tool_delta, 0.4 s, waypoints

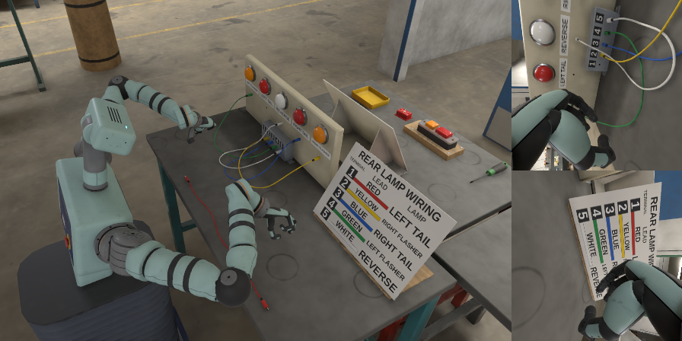R 84 954 819, 30 82 -49, 88 -3 48, 13, tips 14 21 90, 14 58 92, 5 36 62. L -216 955 1383, -25 82 52, -88 3 -48, 13, tips 15 -21 91, 15 -57 92, 6 -37 62. Base. Camera 1089, 0 65 76, 100 1 0

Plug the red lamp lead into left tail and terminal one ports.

R499500501500500500501t500500500i500500500m500500500 L501500498500500500501t500500500m500500500 B417433499
